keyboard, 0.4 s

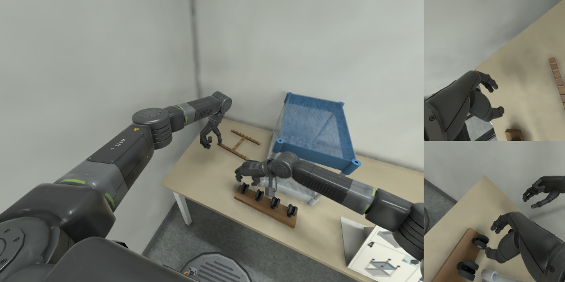R 151 607 346, 5 100 8, -88 1 48, 43, tips 15 18 124, 23 75 125, 6 75 125, -10 40 66, -22 39 60. L 8 548 514, 33 89 -32, 91 -39 -13, 44, tips 15 -17 125, 24 -76 126, 6 -76 125, -10 -40 66, -21 -39 59. Base. Head 19 45. Camera 718, 0 71 70, 100 0 0

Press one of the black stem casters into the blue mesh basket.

R> f2 s1 L> x1
